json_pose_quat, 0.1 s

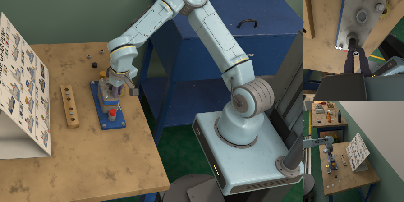R 492 -166 102, 0 1 -100, -84 -55 0, 12. Camera 821 788 1071, -32 -65 -69, -94 28 17
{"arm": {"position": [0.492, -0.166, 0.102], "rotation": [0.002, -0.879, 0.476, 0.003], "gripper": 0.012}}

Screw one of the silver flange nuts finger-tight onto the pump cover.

{"arm": {"position": [0.493, -0.168, 0.102], "rotation": [0.002, -0.761, 0.648, 0.003], "gripper": 0.000}}
